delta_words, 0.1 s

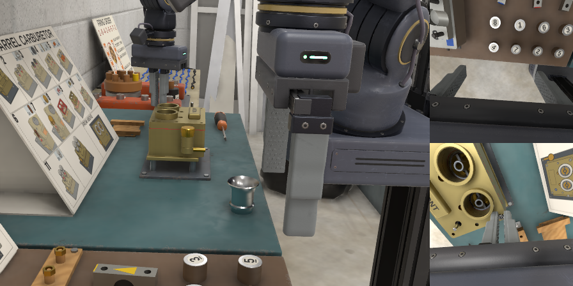R -112 226 1025, 0 100 0, -96 0 29, 8. L 62 140 350, 0 100 0, -3 0 100, 110. Base. Camera 1128, 1 30 96, 100 -5 0

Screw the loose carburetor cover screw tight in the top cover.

R away 1 cw 26 close 7 L right 0 B500500500
